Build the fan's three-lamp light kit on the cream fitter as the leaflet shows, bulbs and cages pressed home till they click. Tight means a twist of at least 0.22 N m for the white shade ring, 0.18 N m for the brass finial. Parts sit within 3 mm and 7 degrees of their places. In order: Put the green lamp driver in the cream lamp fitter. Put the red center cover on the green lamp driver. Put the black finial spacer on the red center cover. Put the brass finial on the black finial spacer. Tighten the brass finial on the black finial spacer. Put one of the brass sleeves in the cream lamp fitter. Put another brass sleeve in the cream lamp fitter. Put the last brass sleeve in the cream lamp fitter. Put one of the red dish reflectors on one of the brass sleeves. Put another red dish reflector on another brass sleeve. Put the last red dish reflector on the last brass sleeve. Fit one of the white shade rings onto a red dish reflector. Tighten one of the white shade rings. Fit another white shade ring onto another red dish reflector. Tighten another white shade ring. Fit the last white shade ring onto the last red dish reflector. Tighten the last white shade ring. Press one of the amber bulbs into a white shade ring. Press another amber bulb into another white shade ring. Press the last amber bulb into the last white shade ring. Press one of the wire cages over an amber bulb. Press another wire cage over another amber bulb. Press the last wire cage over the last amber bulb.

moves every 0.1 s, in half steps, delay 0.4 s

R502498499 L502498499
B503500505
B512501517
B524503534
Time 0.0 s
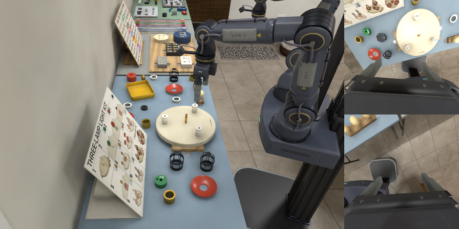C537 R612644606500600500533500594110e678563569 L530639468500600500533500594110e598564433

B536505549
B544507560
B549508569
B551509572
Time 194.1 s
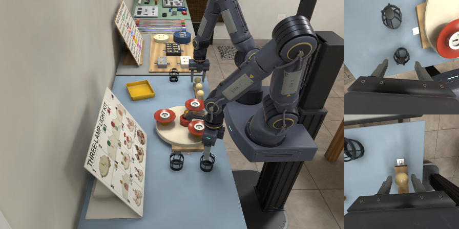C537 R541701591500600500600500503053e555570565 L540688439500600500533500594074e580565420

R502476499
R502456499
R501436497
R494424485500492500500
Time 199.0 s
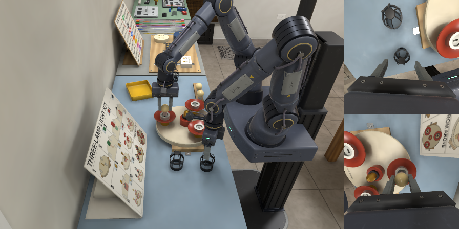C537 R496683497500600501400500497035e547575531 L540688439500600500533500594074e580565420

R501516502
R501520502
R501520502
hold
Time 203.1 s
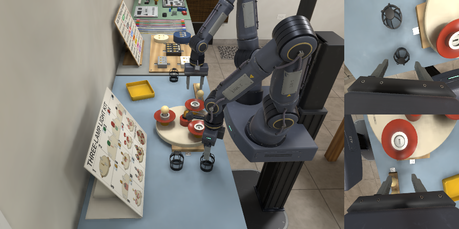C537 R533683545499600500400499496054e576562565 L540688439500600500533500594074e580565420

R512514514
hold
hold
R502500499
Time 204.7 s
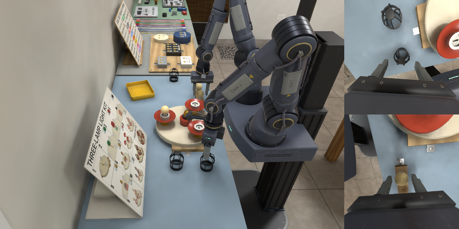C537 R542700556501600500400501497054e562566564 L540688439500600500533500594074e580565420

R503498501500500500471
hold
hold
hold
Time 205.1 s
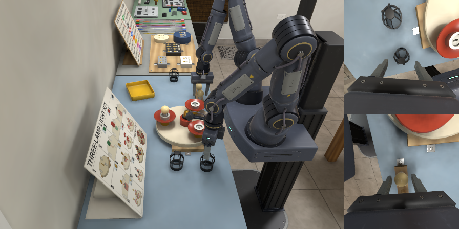C537 R542701556500600500400500497054e561566563 L540688439500600500533500594074e580565420

hold
hold
R502498499
R502486499
R502468499
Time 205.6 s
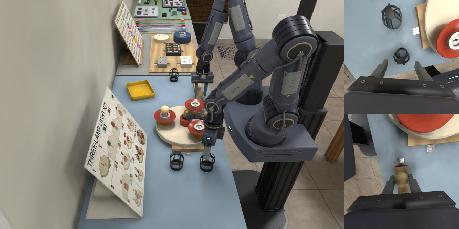C537 R542701556501600500400501497036e561566563 L540688439500600500533500594074e580565420

R502446499
R501430494
R499420474
R496420452
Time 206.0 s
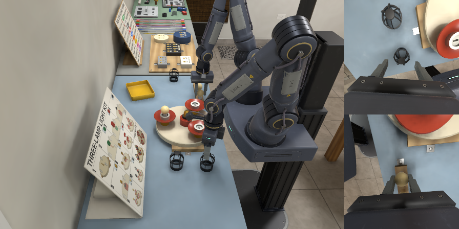C537 R542699556501600500400501497035e563566564 L540688439500600500533500594074e580565420

R494434427
R493454408
R492474396
R492488392e458492439
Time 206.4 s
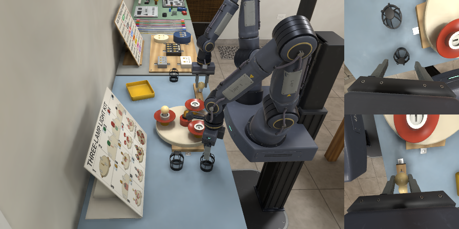C537 R542686554500600500400500497035e581562571 L540688439500600500533500594074e580565420

R491496390
R491498390
R490500393
R490500393
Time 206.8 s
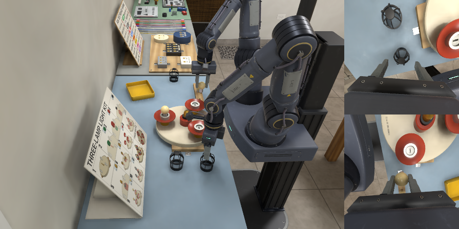C537 R540676534500600500400500497035e584561569 L540688439500600500533500594074e580565420

R492500392
R493500394
R492502399
R492504406
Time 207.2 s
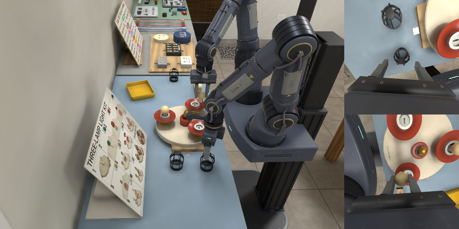C537 R537675512501600500400501497035e575561554 L540688439500600500533500594074e580565420

R493508422e485516435
R495510436
R496512459
R500512476
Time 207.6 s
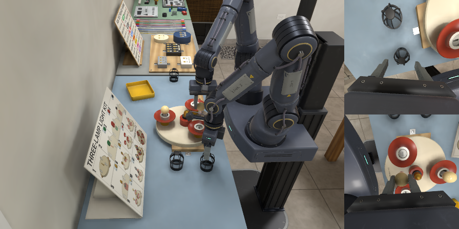C537 R535676490501600500400501497035e568563538 L540688439500600500533500594074e580565420

R502508492
hold
hold
hold
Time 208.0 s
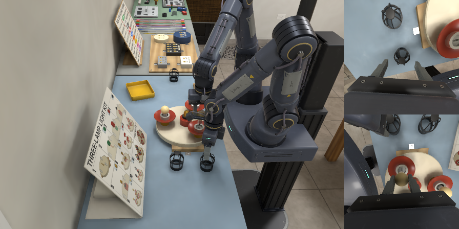C537 R534678478501600500400501497035e566566527 L540688439500600500533500594074e580565420

hold
hold
hold
R499498503
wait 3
R502504503
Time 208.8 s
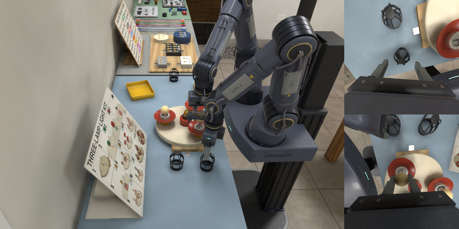C537 R534679477500600500400500497035e565567525 L540688439500600500533500594074e580565420

R502508503
R502512503
R502514503
R502512503
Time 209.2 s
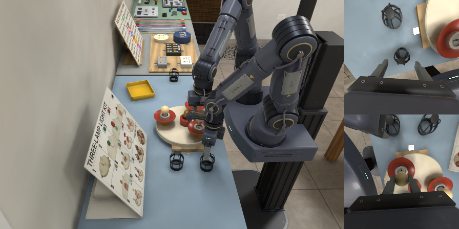C537 R533679477500600500400500497035e565567525 L540688439500600500533500594074e580565420

R503510501
R503508501
R501506502
R501502502
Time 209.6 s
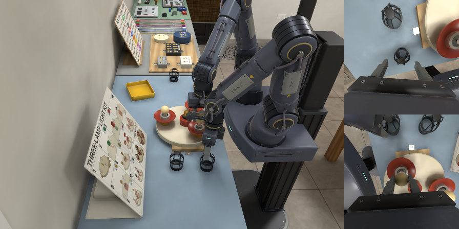C537 R533682477500600500400500497035e564567524 L540688439500600500533500594074e580565420

hold
hold
R501508502
R501518502
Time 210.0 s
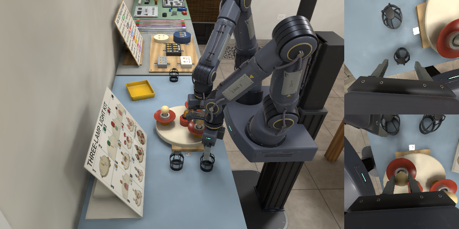C537 R533683477501600500400501497035e563568523 L540688439500600500533500594074e580565420

R502520503
R501522502
hold
R502524503
hold
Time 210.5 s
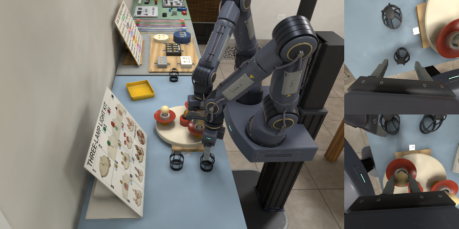C537 R534684477501600500400501497035e563569522 L540688439500600500533500594074e580565420

hold
R502512503
R502502503
R502498503
R502494503
hold
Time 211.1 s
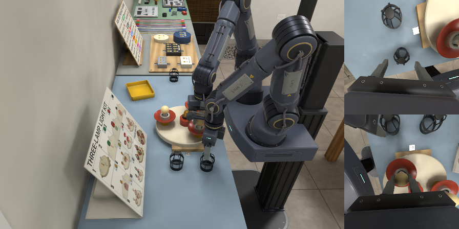C537 R534684477500600499400500497035e562569522 L540688439500600500533500594074e580565420

hold
R501496502
R501500502
hold
hold
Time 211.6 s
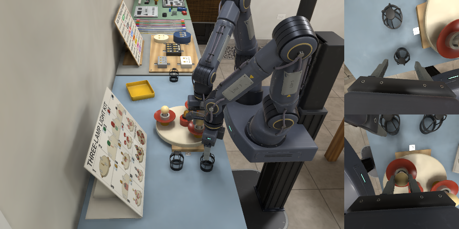C537 R534684477500600500400500497035e563569523 L540688439500600500533500594074e580565420

hold
hold
R501500502500500500519
hold
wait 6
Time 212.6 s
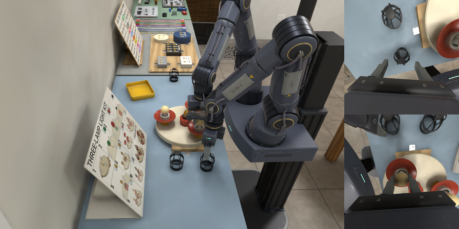C537 R534684477501600500400501497041e562569523 L540688439500600500533500594074e580565420

R502486503
R502462503
R504444517
R506438544
R507450575
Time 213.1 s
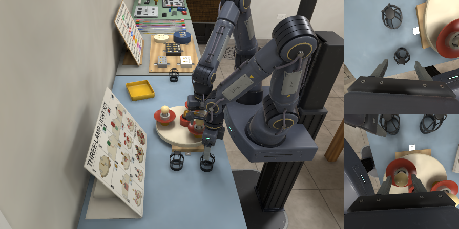C537 R533684477501600500400501497054e562569523 L540688439500600500533500594074e580565420

R509478598
R509500613
R510512614
R510514614
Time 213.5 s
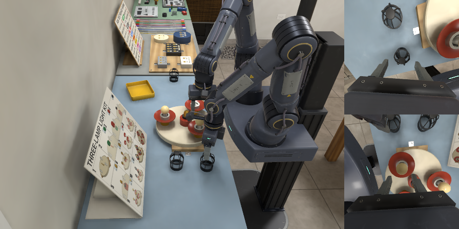C537 R534673483500600499400500496054e567565531 L540688439500600500533500594074e580565420

R512516613e531496564
R512516613
R512516613
R510514614501500502500
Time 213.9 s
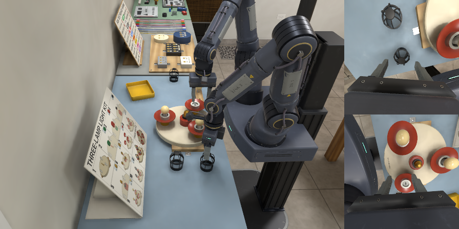C537 R536673506501600499400501496054e572561548 L540688439500600500533500594074e580565420

R509514613
R510516614
R510518614
R510520611
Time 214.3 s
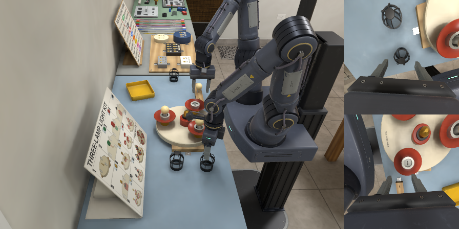C537 R538677530501600499400501496054e578561562 L540688439500600500533500594074e580565420

R509522610
R507528596
R506532576
R503532551
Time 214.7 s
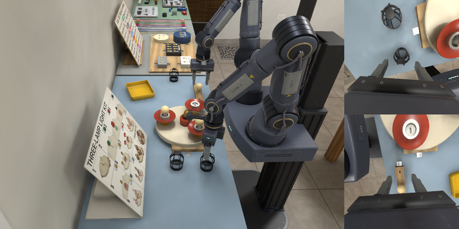C537 R540680550500600499400500496054e586562573 L540688439500600500533500594074e580565420

R500528529
R500520514
hold
hold
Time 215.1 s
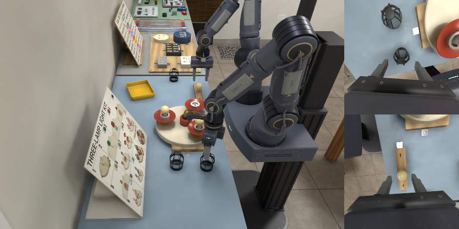C537 R542687571500600499400500496054e586563575 L540688439500600500533500594074e580565420

hold
hold
R502500499
hold
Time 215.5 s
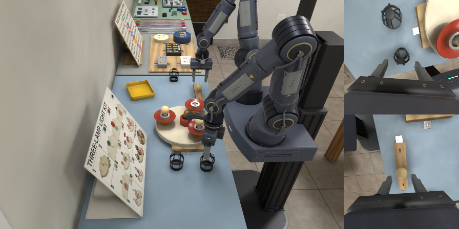C537 R542690574500600499400500496054e580563573 L540688439500600500533500594074e580565420

R502500496
hold
hold
hold
R501514502
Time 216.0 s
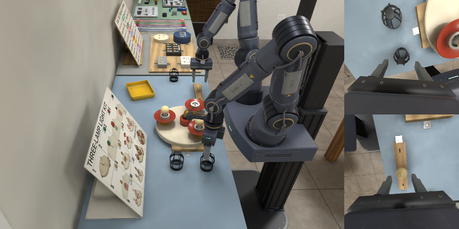C537 R542690574500600500400500496054e580563573 L540688439500600500533500594074e580565420

R501530502
R501542502
R503544501
R503532501
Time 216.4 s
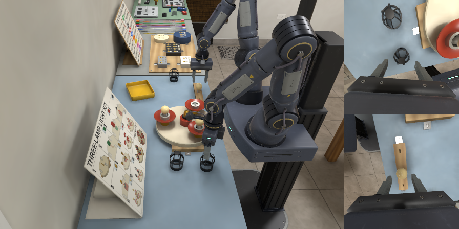C537 R542690573500600500400500496054e580563573 L540688439500600500533500594074e580565420

R502516499
R500504500
hold
hold
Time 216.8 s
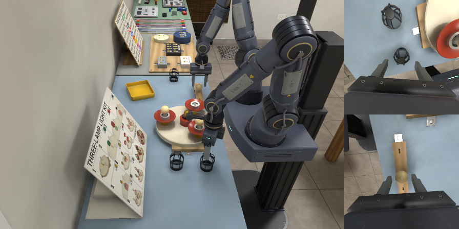C537 R542698574500600500400500496054e568566572 L540688439500600500533500594074e580565420

hold
R502500499500500500471
hold
hold
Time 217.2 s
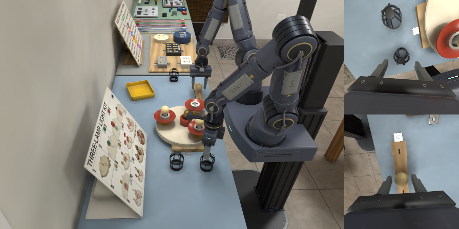C537 R541701574500600500400500496054e565567572 L540688439500600500533500594074e580565420

hold
hold
hold
hold
hold
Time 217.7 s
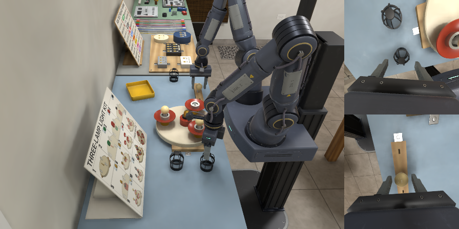C537 R541701574500600500400500496050e564567572 L540688439500600500533500594074e580565420

R503490501
R503476501
R501454494
R498436482
R495430460
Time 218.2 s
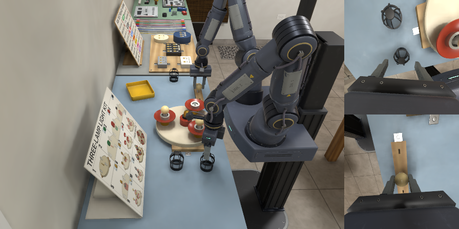C537 R541701574500600500400500496035e564567572 L540688439500600500533500594074e580565420

R491438429
R486450405
R484460395
R485468392e487494470
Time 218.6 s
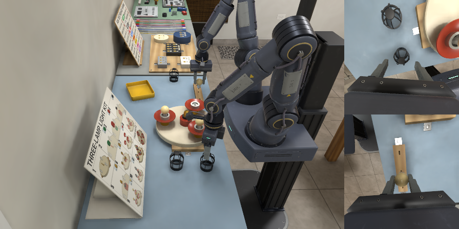C537 R541690571500600500400500496035e577564572 L540688439500600500533500594074e580565420

R484470388e476492458
R485474392
R484478395
R488490407
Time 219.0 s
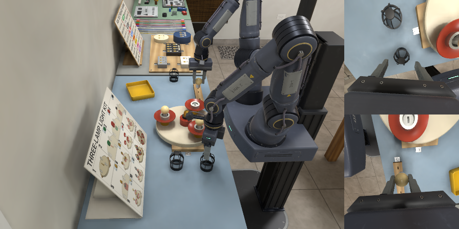C537 R538680552500600500400500497035e585562572 L540688439500600500533500594074e580565420

R488500419
R493512444
R496518466
R500516486
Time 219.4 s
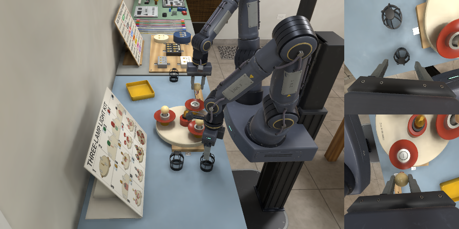C537 R534675530500600500400500496035e580561563 L540688439500600500533500594074e580565420

R501508497
hold
hold
hold
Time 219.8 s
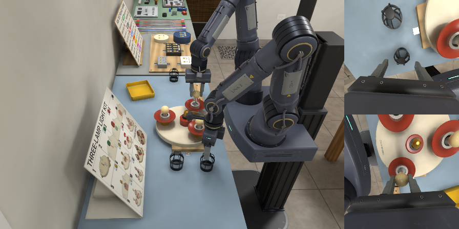C537 R532678519500600500400500496035e573561553 L540688439500600500533500594074e580565420

hold
R501504502
R501508502
R501512502
R501514502
R503512501
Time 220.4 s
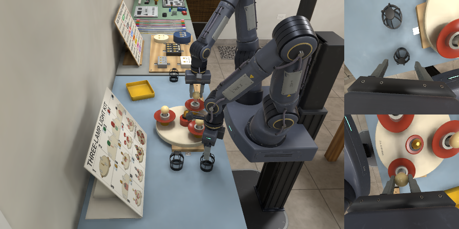C537 R532679519500600500400500496035e572561552 L540688439500600500533500594074e580565420

R503508501
R503506501
R501506502
hold
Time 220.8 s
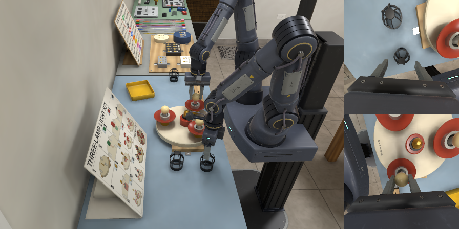C537 R532682520500600500400500497035e570562551 L540688439500600500533500594074e580565420

hold
hold
R503508501
R503518501
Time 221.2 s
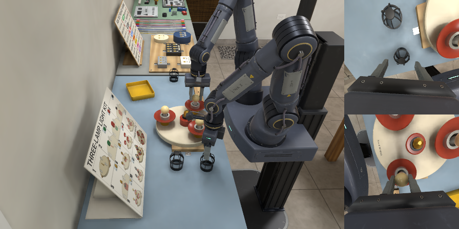C537 R532683520500600500400500496035e569562550 L540688439500600500533500594074e580565420

R501520502
R501520502
R501522502
hold
hold
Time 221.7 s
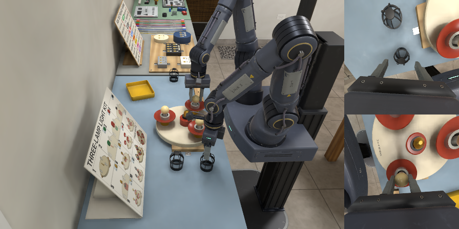C537 R532685519500600500400500496035e568562549 L540688439500600500533500594074e580565420

R501512502 L501518502500506500500
R501502502 L501540502500510500500
R501498502 L503558501500508500500
R501494502 L503560501
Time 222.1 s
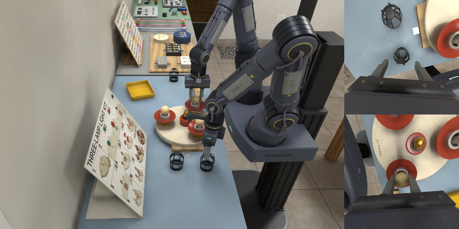C537 R532685519500600500400500496035e567562548 L540688439500600500533500594074e580565420

L503546501
L501524502
hold
hold
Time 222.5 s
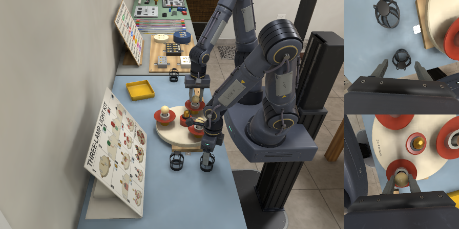C537 R532685519500600500400500496035e568563549 L540696439500600500538500593074e572568421

hold
R501498502
R501500502
hold
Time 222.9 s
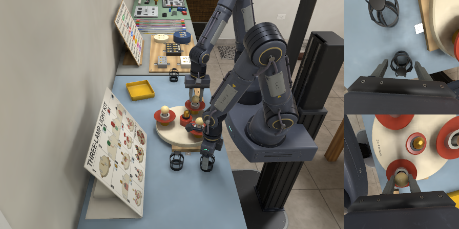C537 R532685519500600500400500496035e568562549 L540702439500600500538500592074e563571423

hold
R501500502500500500538 L500500500500500500471
hold
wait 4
R503500501
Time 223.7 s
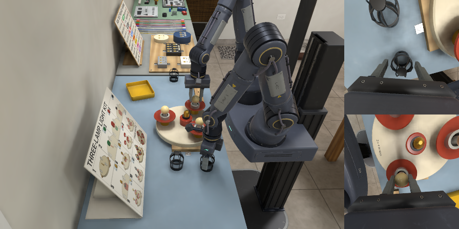C537 R532685519500600500400500496035e568562549 L540702439500600500538500592074e563571423

hold
R503488501 L503488501
R503464501 L503468501
R498450516 L503442505
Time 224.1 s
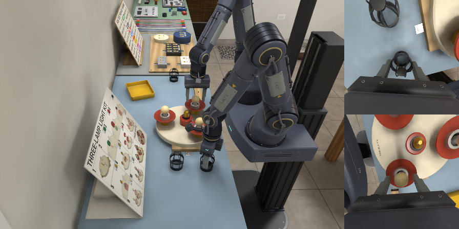C537 R532685520500600500400500496071e568562549 L540702439500600500538500592057e563571423

R490454546 L502420511500498500500
R481470576500508500500 L496408522
R476490596500524500500 L493404539
R473506603500534500500e510502525 L493414553500498500500
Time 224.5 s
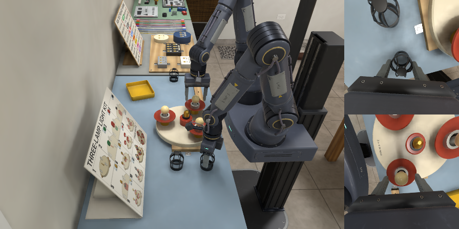C537 R532682520500600500400500496073e570562551 L540700439500600500538500592057e567569422

R471510607501538502500 L490420567
R473510606503538501500 L488430576
R473512606502538499500 L487438584
R473512603500538500500 L486450587502498499500
